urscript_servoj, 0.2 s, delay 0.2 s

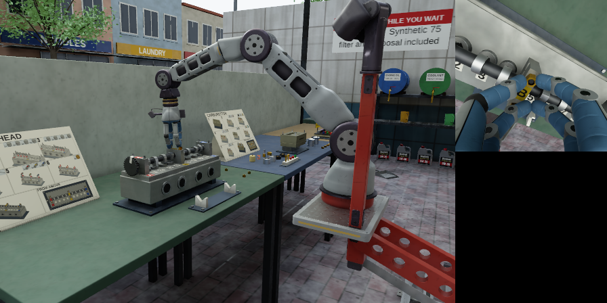R joints -9 42 71 -2 71 68, 941 92 197, -6 -4 -100, 51 -86 0, 9, tips 18 -12 146, 18 13 146, -18 6 145, -18 -7 145. Torso joints 391. Base. Camera 57 1088 441, 53 -83 -20, -84 -54 2
servoj([-0.1499, 0.7374, 1.2354, -0.0275, 1.2386, 1.1952])
rq_move(236)
set_thumb([0.018, -0.012, 0.146])
set_index([0.018, 0.013, 0.146])
set_middle([-0.018, 0.006, 0.145])
set_ring([-0.018, -0.007, 0.145])
set_torso([0.391])
set_base([0.000, 0.000, 0.0000])

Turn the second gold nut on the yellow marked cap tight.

servoj([-0.1506, 0.7380, 1.2345, -0.0502, 1.2295, 0.8902])
rq_move(240)
set_thumb([0.018, -0.011, 0.146])
set_index([0.018, 0.013, 0.147])
set_ring([-0.018, -0.006, 0.145])
set_base([0.000, 0.000, 0.0001])
